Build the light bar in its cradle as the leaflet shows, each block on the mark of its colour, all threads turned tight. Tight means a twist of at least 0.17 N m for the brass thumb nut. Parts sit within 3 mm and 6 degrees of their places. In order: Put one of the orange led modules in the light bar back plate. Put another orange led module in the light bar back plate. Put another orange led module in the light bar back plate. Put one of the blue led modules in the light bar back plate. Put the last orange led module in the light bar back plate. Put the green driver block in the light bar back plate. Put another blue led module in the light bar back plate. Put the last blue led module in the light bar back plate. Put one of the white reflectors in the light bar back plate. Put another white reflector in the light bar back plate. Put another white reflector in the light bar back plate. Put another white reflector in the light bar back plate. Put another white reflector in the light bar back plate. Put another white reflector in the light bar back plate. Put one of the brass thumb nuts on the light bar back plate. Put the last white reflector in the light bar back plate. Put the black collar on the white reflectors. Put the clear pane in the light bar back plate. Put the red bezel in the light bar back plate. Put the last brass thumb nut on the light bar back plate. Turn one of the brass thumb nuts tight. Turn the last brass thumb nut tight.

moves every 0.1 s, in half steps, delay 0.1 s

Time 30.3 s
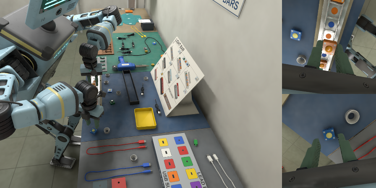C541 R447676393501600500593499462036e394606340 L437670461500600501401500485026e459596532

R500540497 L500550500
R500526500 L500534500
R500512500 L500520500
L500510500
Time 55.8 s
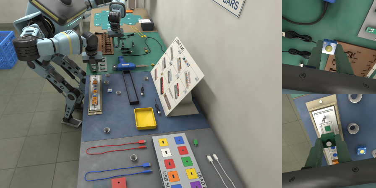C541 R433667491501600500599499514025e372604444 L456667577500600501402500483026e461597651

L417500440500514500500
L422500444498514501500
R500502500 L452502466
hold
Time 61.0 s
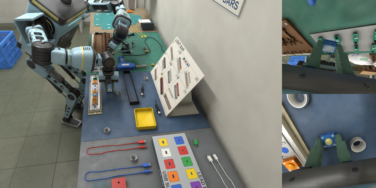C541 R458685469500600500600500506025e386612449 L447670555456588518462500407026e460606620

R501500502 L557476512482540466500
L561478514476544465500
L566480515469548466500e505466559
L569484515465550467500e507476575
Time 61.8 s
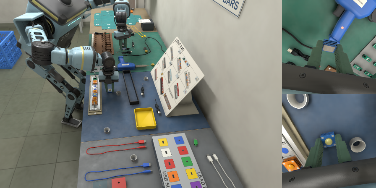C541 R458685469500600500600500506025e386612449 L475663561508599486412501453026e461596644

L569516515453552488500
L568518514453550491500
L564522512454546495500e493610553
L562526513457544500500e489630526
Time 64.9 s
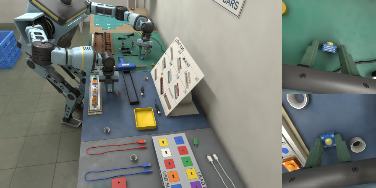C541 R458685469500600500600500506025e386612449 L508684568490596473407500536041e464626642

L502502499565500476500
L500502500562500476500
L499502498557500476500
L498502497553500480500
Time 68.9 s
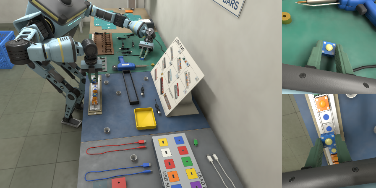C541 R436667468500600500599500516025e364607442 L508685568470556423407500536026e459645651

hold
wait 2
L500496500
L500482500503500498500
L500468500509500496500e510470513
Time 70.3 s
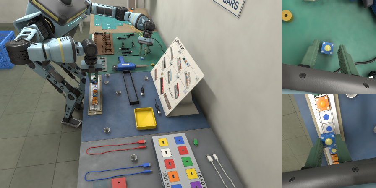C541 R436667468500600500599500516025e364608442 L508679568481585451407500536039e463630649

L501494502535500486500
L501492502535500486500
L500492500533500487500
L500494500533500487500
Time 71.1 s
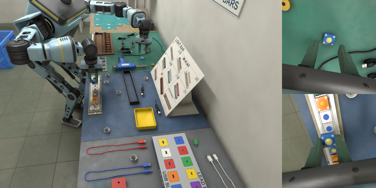C541 R436667468500600500599500516025e364608442 L508676569499600498407500536039e463617632

hold
hold
R499524498 L499520498500502500497
R500550497 L498542497
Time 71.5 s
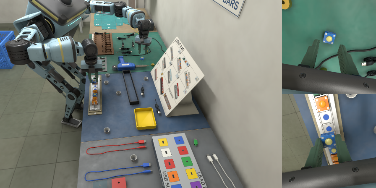C541 R436667468500600500599500516025e364608442 L508676569501600501407500536038e463617631

R502558499e502510499 L500548497
R501548502 L502540499
R501532502499500498500 L500526500
R500520500
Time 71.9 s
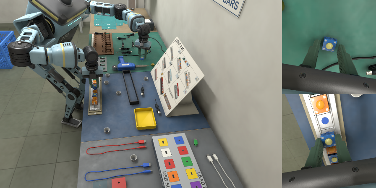C541 R436678468500600500599500516025e365610442 L508684569500600501407500536036e463621630

R500510500 L500502500
hold
hold
R499504498500500500511 L502500499500500500485
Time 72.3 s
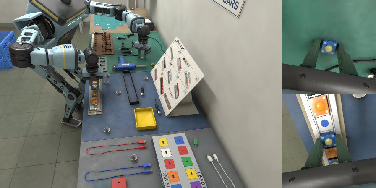C541 R436680468500600500599500516025e365611442 L508686569501600501407500537036e463621630

hold
hold
hold
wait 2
R500486500 L500474500
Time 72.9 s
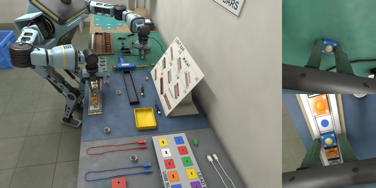C541 R436681468500600500599500516036e365611442 L508686569501600501407500537026e463621630

R502470499 L497446500
R504454495 L489422498500496500500
R510446490500502500500 L472416499500490500500
R523452477500504500500 L445434497500486500500
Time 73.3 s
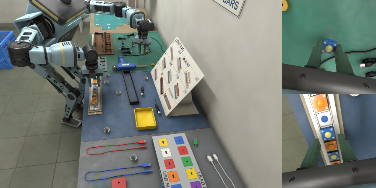C541 R437673467500600500599500516036e364610442 L507673568501600501406501535026e463616631

R536464465500506500500 L419462496501486502500
R544480459500506500500 L405484497501486502500e502480536
R549490455500506500500e534486512 L399496496501486502500e500484530
R549496452500506500500 L396502496500486503500e500488523
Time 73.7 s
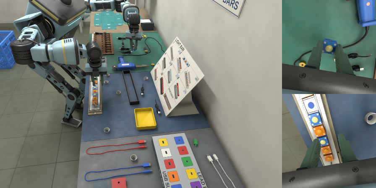C541 R446667458500600500599500511036e370607443 L486666567501600501403501523026e464609641

R551498451499508498500 L398500495498486501500
R548504454500508500500 L398502495500486500500
R549502452500506500500 L398500495501486502500
R549500452499506498500 L398500495500486503500
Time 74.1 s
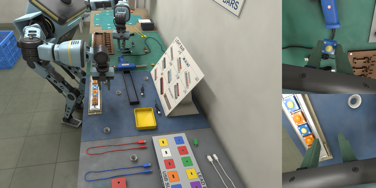C541 R455666449500600501600500506036e377606446 L467666566501600501401501514026e464607643

R548500454499506498500 L398502495498488501500
R546500458499506498500 L401502495500488500500
R543500460500506500500 L404500495501486502500e497486472
R534500469 L419500496501488502500
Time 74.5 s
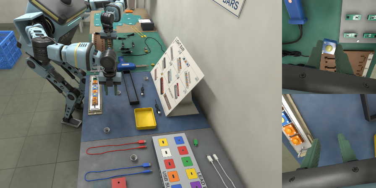C541 R466666440500600501600500502036e388607451 L445666565501600501400501504026e463606640

R523502477497502500500 L440500498500492500500
R512500489 L469500499
hold
hold
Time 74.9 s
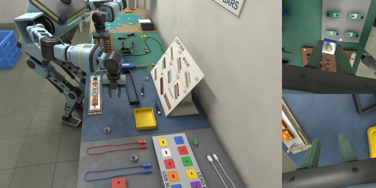C541 R470666436500600500600500500036e395608455 L434666565501600501400501499026e463604636

hold
hold
B499496501
B499489502
B498482503
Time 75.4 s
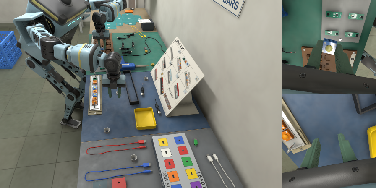C541 R470666436500600500600500500036e395608455 L434666565501600500400501499026e462604635

B497476504
B496471506
B496468507
B496467506
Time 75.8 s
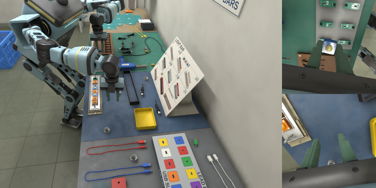C541 R468666428500600500600500502036e393608446 L431666557501600501400501498026e458604628

B496468506
B496472505
B497477505
B498483503
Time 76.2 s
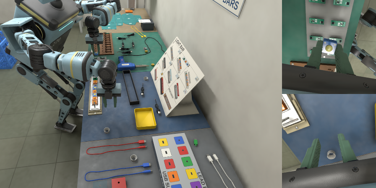C541 R466666417501600500600499503036e390608434 L426666545501600501400501496026e452604617

R501500502 B499490502
hold
B501497501
B503493502
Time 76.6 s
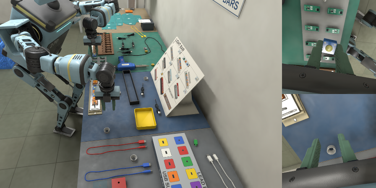C541 R465667413501600500600499504036e389608430 L424666541501600501400501496026e450604613

B505488503
B507483504
B509479505
B510476506
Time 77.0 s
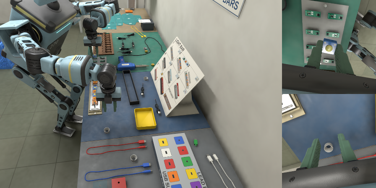C541 R467666410501600500600499505036e391608425 L425666537501600501400501495026e450604609

B511473506
B512470507
B514467508
B515465508
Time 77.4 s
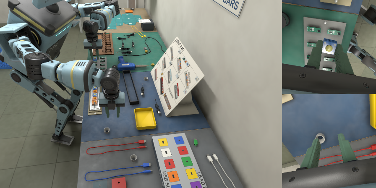C541 R472666400501600500600499507036e396608414 L428666526501600501400501493026e451604599

B515464509
B516463509
B516462509
B516463509
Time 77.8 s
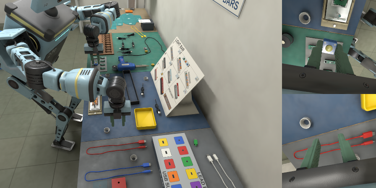C541 R479666387501600500600499509036e403608399 L432666512501600501400501490026e453604585

B515463509
B515464509
B514466508
B514468507
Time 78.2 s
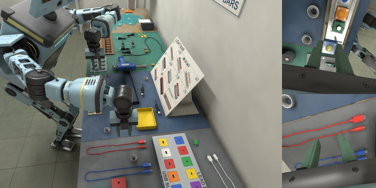C541 R487666374501600500599499512036e410608384 L436666497501600501401501487026e456604571

B513471507
B511474507
B509477506
B508480505
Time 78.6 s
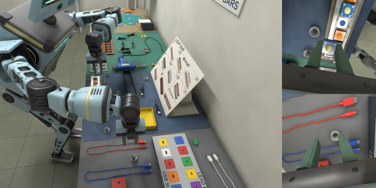C541 R494667363500600500599500514036e416608372 L440666486501600501401501485026e458604560

B507485503
B505489502
B503493502
hold
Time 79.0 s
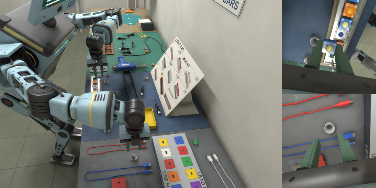C541 R497667357500600500599500515036e420608365 L442666479501600501401501484026e459604554

hold
hold
hold
hold
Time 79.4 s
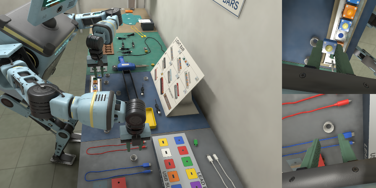C541 R497666357501600500599499516036e420608364 L442666479501600501401501484026e459604553

L484504495
L467508490
L463510488
L467508490
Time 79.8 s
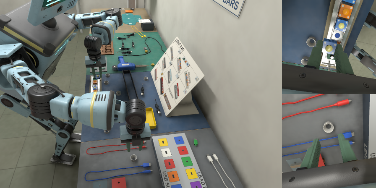C541 R497666357501600500599499516036e420608364 L438667478501600501401501484026e460605550

L481504495
hold
hold
R500520500 L500526500
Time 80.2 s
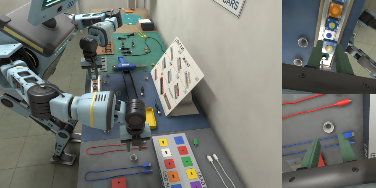C541 R497666357501600500599499516036e420608364 L435668477501600501401501484026e460605548

R500544500 L500550500
R499566498 L500556500
R498570501 L502548499
R498562501 L500534500
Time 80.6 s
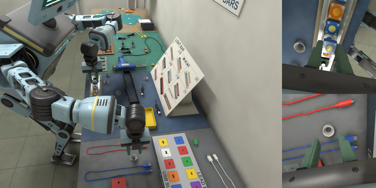C541 R497675357500600500599500516036e421612364 L435676477501600501401501484026e460610548

R500544500 L500520500
R500524500 L500510500
R500510500 L500504500
R500504500 L500504500
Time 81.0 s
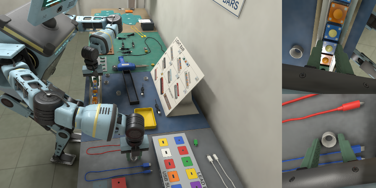C541 R497685357501600500599500516036e421617365 L435681477501600501401501484026e460613547

hold
R500500500501500502487 L500502500498500501511
hold
R500500500500500500500
